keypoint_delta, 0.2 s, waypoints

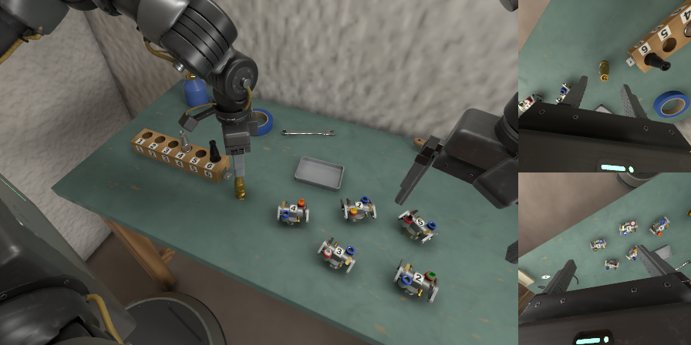R 225 273 162, 0 100 0, -78 0 62, 110. L -51 437 414, 0 100 0, -18 0 98, 60. Camera 572, 0 76 65, 100 1 0

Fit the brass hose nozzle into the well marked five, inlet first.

R500500500 L499509499503501500498500500
